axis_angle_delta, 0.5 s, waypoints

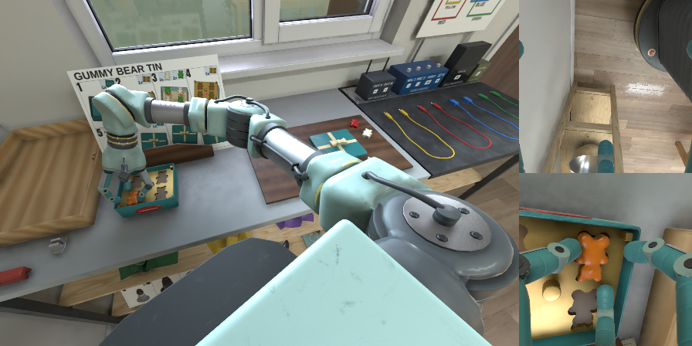R 554 49 55, -13 39 -91, 67 71 21, 47, tips 0 -33 147, 24 13 145, -30 17 147. L 223 431 168, 0 0 -100, 30 -95 0, 142, tips 0 82 147, 71 -41 147, -71 -41 147. Base. Head -37 50. Camera 85 -44 525, 51 -39 -77, -61 -80 0

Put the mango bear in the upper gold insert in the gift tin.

right position: 0.0 -0.1 1.5; rotation: -0.29 0.69 -0.67 0.1; gripper: 5.2; thumb: 0.0 -0.2 0.1; index: 0.1 0.1 0.0; middle: -0.2 0.0 0.1
left position: 0.0 0.0 0.0
base: 0.0 0.0 0.0
